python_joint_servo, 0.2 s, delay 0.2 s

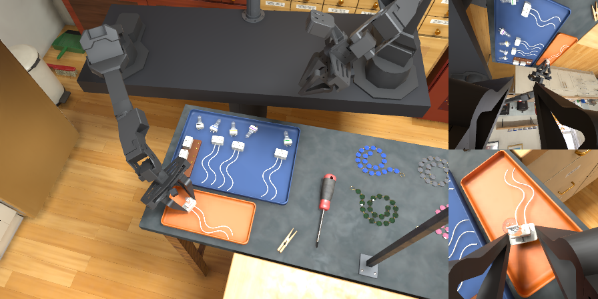R joints 29 50 49 24 54 139, 604 -94 892, 24 51 -83, 88 -48 -4, 34. L joints 29 -3 86 32 69 -70, 393 170 1148, 16 -65 -74, 98 -1 21, 30. Camera 893 110 1746, -47 -13 -87, -14 99 -7
right.servo_j([0.504, 0.873, 0.855, 0.415, 0.947, 2.421])
right.gripper.move(0.034)
left.servo_j([0.506, -0.045, 1.492, 0.558, 1.204, -1.223])
left.gripper.move(0.030)

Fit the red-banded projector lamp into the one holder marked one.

right.servo_j([0.504, 0.891, 0.855, 0.417, 0.941, 2.420])
right.gripper.move(0.024)
